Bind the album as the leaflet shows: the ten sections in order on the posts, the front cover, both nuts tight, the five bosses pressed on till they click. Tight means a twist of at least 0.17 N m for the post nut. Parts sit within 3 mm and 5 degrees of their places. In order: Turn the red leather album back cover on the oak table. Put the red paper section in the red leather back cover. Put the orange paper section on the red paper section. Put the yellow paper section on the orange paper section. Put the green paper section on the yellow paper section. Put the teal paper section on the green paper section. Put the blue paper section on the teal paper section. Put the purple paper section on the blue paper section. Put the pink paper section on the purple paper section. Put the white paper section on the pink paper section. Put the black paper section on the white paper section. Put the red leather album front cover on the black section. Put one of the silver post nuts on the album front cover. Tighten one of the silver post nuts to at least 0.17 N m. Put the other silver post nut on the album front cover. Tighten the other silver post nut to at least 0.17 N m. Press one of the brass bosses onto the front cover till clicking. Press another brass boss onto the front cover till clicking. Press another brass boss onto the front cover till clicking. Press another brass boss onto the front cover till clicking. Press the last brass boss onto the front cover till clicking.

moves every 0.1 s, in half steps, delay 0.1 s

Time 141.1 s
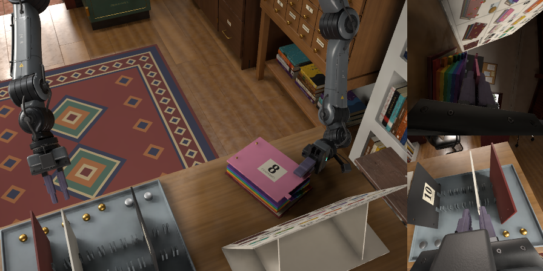C547 R401726400528564429407500463019e376644515 L563753438429499429500400502009e600682531

R500500500500502500500
hold
R500500500
R501508498 L500498500498500499500
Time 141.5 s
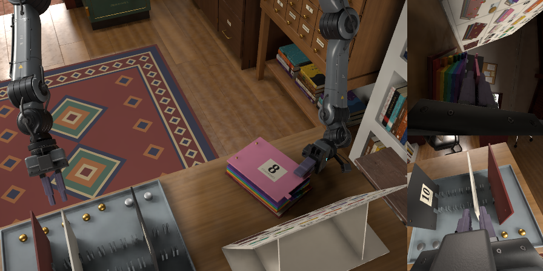C547 R401726399528564428407500464019e376644515 L563753438429499429500400502009e600682531

R504516495 L500498500497500497500
R508526486 L500496500495500495500
R510534478 L500496500493500494500
R513536468 L502496501491500493500
